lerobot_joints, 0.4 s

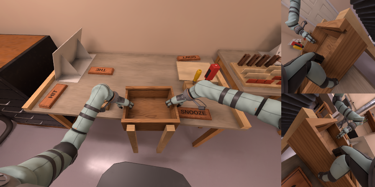R joints 65 50 -75 82 122 -51 -59, 513 -127 801, 17 2 -98, -13 99 0, 42, tips 13 12 104, 18 66 105, 4 67 105. L joints 24 19 -8 95 83 -101 -36, 477 159 782, 17 2 -98, -12 99 0, 41, tips 13 -12 104, 18 -66 105, 3 -66 105. Torso joints 248. Base. Head 8 44. Camera 137 11 1367, 62 10 -78, 13 -99 -2
{"right_j1.pos": 64.9, "right_j2.pos": 49.8, "right_j3.pos": -75.3, "right_j4.pos": 82.4, "right_j5.pos": 121.7, "right_j6.pos": -50.6, "right_j7.pos": -58.8, "right_grip.pos": 52, "right_thumb_x.pos": 12.8, "right_thumb_y.pos": 11.9, "right_thumb_z.pos": 103.9, "right_index_x.pos": 17.7, "right_index_y.pos": 66.4, "right_index_z.pos": 105.3, "right_middle_x.pos": 3.8, "right_middle_y.pos": 66.6, "right_middle_z.pos": 105.3, "left_j1.pos": 24.2, "left_j2.pos": 18.6, "left_j3.pos": -7.5, "left_j4.pos": 94.6, "left_j5.pos": 82.9, "left_j6.pos": -101.3, "left_j7.pos": -35.7, "left_grip.pos": 51, "left_thumb_x.pos": 12.8, "left_thumb_y.pos": -12.5, "left_thumb_z.pos": 104.1, "left_index_x.pos": 17.5, "left_index_y.pos": -66.2, "left_index_z.pos": 105.1, "left_middle_x.pos": 3.5, "left_middle_y.pos": -66.5, "left_middle_z.pos": 105.1, "t1.pos": 247.8, "forward.pos": 0.0, "left.pos": 0.0, "turn_left.pos": 0.0, "pan.pos": 7.8, "tilt.pos": 44.4}

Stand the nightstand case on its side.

{"right_j1.pos": 63.4, "right_j2.pos": 47.7, "right_j3.pos": -74.9, "right_j4.pos": 79.4, "right_j5.pos": 121.2, "right_j6.pos": -50.1, "right_j7.pos": -61.0, "right_grip.pos": 53, "right_thumb_x.pos": 12.9, "right_thumb_y.pos": 11.6, "right_thumb_z.pos": 104.0, "right_index_x.pos": 17.7, "right_index_y.pos": 66.1, "right_index_z.pos": 105.5, "right_middle_x.pos": 3.7, "right_middle_y.pos": 66.8, "right_middle_z.pos": 105.3, "left_j1.pos": 23.8, "left_j2.pos": 17.6, "left_j3.pos": -7.6, "left_j4.pos": 91.6, "left_j5.pos": 80.8, "left_j6.pos": -98.3, "left_j7.pos": -39.6, "left_grip.pos": 51, "left_thumb_x.pos": 12.9, "left_thumb_y.pos": -12.3, "left_thumb_z.pos": 104.1, "left_index_x.pos": 17.5, "left_index_y.pos": -66.3, "left_index_z.pos": 105.0, "left_middle_x.pos": 3.4, "left_middle_y.pos": -65.8, "left_middle_z.pos": 105.5, "t1.pos": 247.9, "forward.pos": 0.0, "left.pos": 0.0, "turn_left.pos": 0.0, "pan.pos": 7.8, "tilt.pos": 44.3}
